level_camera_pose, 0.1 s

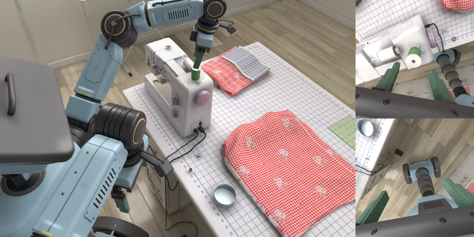R -94 573 306, 0 100 0, -25 0 -97, 110. L 74 586 801, -19 98 1, -8 0 -100, 58. Camera 958, 1 75 66, 100 -1 0
R476643327500600500475500403110 L519647450481598501492500400058

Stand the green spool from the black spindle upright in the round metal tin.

L518651451
